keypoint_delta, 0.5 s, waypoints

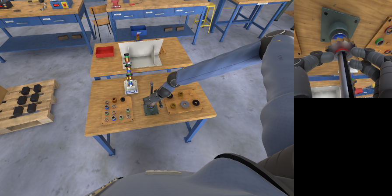R 29 818 593, -30 89 35, -91 -16 -38, 34, tips 0 -31 159, 15 26 160, -15 26 160. Base. Head -11 52. Camera 931, 0 79 61, 100 0 0

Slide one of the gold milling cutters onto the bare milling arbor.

R506492486512502501498501499t500498499i500505500m500506501 B500500500
